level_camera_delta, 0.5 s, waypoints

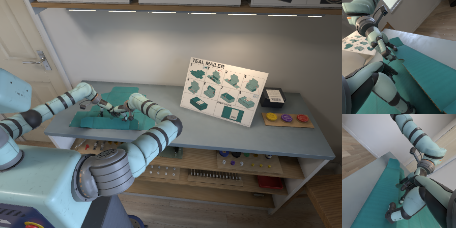R -302 785 753, -20 98 6, -93 -21 29, 25, tips 18 15 91, 13 68 91, 5 37 62. L -369 809 798, 1 100 1, -100 1 9, 58, tips 10 10 102, 10 -85 104, 5 -37 63. Base. Camera 820, -1 71 71, 100 1 0

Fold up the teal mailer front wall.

R502510504500498502514t482485497i500500500m500499500 L500506502498500500483t508496501i506511503m500501500 B500500500
